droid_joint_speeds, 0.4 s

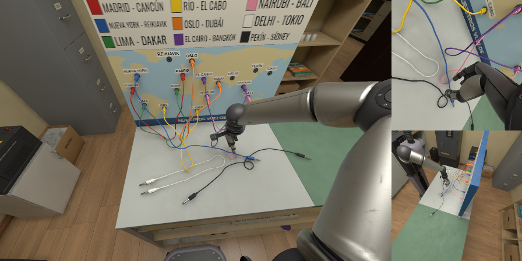R joints 138 32 23 109 102 47 -131, 470 -189 99, -38 -21 -90, 92 1 -39, 15, tips 12 20 105, 13 59 105, 5 36 62, -9 34 55. Torso joints 789. Base. Head -6 49. Camera 129 -10 610, 66 -6 -75, -10 -99 0

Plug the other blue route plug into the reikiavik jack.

[-0.22, -0.71, -0.25, 0.07, -0.69, 0.39, 1.27, 0.81, 0.000, 0.000, 0.000, 0.000, 0.000, 0.000, 0.000, 0.000, 0.000, 0.000, 0.000, 0.000, 0.000, 0.000, 0.000, 0.000, 0.00, 0.00]
